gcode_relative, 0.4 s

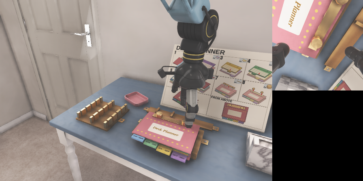R 788 -333 114, 1 0 -100, 83 55 1, 99, tips 0 -63 176, 30 125 157, 0 60 178, -30 125 157. Base. Camera 293 -522 450, 68 57 -46, 63 -77 -2

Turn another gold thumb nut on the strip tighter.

G91 G1 X-29.8 Y36.7 Z47.1 A-0.3 B0.3 C-17.1 S100.2
